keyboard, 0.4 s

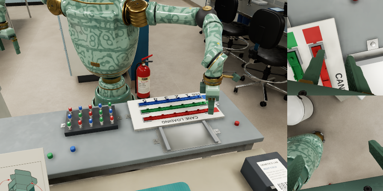R -734 492 1138, 0 100 0, -92 0 40, 110. L 270 554 700, 11 99 -4, -23 -1 -97, 36. Base. Camera 1457, 0 57 82, 100 0 0

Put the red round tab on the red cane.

L> d73 f2 s29 k1 e13 l3
